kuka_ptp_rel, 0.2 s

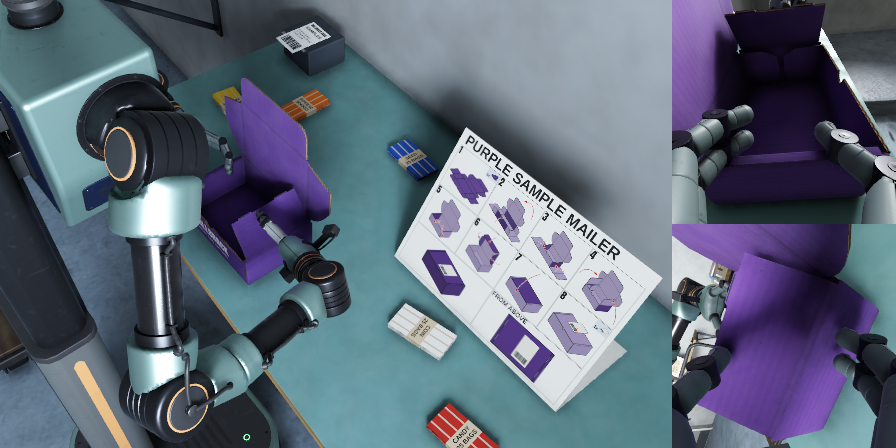R joints -31 26 114 89 -64 61, 302 -128 100, 23 88 -42, 40 -48 -78, 85, tips 0 -53 145, 12 49 147, -12 49 147. L joints -21 16 102 86 -84 -16, 295 96 87, 0 -94 -34, -99 5 -14, 50, tips 0 34 146, 12 -33 146, -12 -33 147. Torso joints 851. Base. Camera -157 -857 1150, 40 50 -77, 77 -63 0

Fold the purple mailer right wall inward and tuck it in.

R: PTP_REL {A1 -2.11, A2 -7.58, A3 4.77, A4 -16.40, A5 0.64, A6 5.07}
R: GRIP(72.4)
R: SET_thumb({thumb_x 0.0, thumb_y 7.2, thumb_z 0.3})
R: SET_index({index_x 0.0, index_y -4.0, index_z 0.0})
R: SET_middle({middle_x 0.0, middle_y -5.0, middle_z 0.0})
L: PTP_REL {A1 0.05, A2 -0.05, A3 -0.03, A4 -0.07, A5 -0.03, A6 0.03}
L: GRIP(51.3)
L: SET_middle({middle_x 0.0, middle_y -0.2, middle_z -1.1})
